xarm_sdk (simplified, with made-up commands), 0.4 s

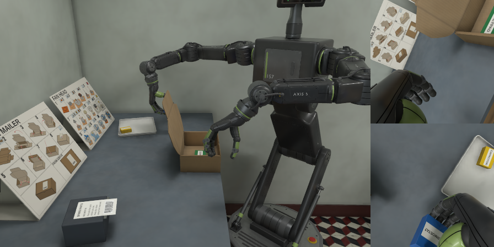R 332 -484 149, -59 51 -63, 48 -39 -78, 50, tips 15 13 124, 21 78 125, 4 78 125, -12 78 122, -28 84 109. L 592 81 183, 24 14 -96, -34 94 5, 50, tips 15 -14 124, 21 -79 125, 4 -79 125, -12 -80 121, -27 -82 109. Base. Camera 1247 587 605, -65 -67 -36, -71 70 -2
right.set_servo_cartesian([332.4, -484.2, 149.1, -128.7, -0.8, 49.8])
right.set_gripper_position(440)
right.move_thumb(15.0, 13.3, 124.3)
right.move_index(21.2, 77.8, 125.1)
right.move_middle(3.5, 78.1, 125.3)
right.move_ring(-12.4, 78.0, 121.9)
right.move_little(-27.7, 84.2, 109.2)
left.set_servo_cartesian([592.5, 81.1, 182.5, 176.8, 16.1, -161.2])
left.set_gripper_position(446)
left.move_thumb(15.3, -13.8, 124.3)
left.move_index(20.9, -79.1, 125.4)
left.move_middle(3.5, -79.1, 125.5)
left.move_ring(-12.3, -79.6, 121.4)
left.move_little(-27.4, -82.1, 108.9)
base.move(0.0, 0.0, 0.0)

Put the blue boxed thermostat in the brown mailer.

right.set_servo_cartesian([295.8, -394.1, 176.9, -127.6, -0.3, 48.3])
right.set_gripper_position(310)
right.move_thumb(14.8, 35.4, 120.4)
right.move_index(20.9, 65.1, 123.2)
right.move_middle(3.7, 72.2, 123.8)
right.move_ring(-12.8, 73.8, 121.0)
left.set_servo_cartesian([592.0, 81.2, 182.8, 176.9, 16.1, -161.2])
left.set_gripper_position(440)
left.move_thumb(15.4, -13.5, 124.4)
left.move_index(20.9, -78.8, 125.6)
left.move_middle(3.6, -79.2, 125.4)
base.move(0.1, -0.2, 0.0)
